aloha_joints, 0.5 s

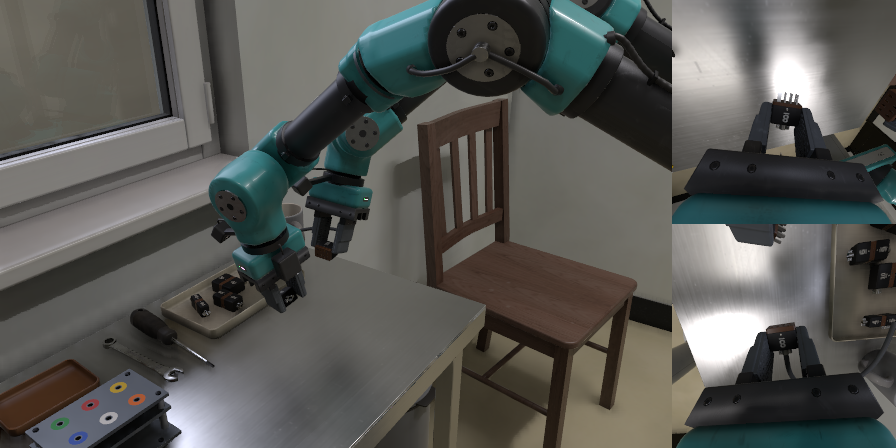R joints -29 61 76 -4 39 -54, 694 141 884, 9 34 -94, 99 -8 6, 31. L joints 2 50 80 -8 55 -18, 701 277 856, -9 -24 -97, -36 -90 26, 31. Camera 267 917 1313, 43 -81 -41, -89 -46 -3
[0.037, 0.877, 1.397, -0.132, 0.959, -0.318, 0.33, -0.511, 1.065, 1.333, -0.078, 0.672, -0.947, 0.33]

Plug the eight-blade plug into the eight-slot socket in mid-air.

[0.029, 0.852, 1.402, 0.082, 0.908, -1.350, 0.00, -0.511, 1.065, 1.333, -0.078, 0.672, -0.947, 0.00]
